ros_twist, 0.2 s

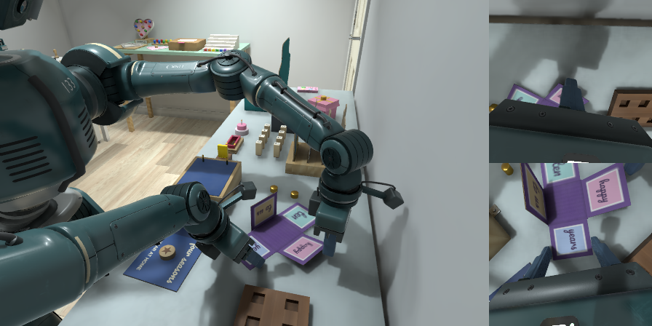R 441 65 16, 26 48 -84, 88 -48 0, 76. L 602 101 34, 0 0 -100, -14 -99 0, 0. Base. Camera 589 -341 470, -29 81 -51, 95 32 -2

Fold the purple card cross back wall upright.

right_twist: {linear: {x: 0.000, y: 0.000, z: 0.000}, angular: {x: 0.00, y: 0.00, z: 0.00}}
right_gripper: {position: 0.073}
left_twist: {linear: {x: -0.053, y: 0.032, z: 0.095}, angular: {x: 0.00, y: 0.00, z: 0.00}}
left_gripper: {position: 0.000}
cmd_vel: {linear: {x: 0.000, y: 0.000}, angular: {z: 0.00}}
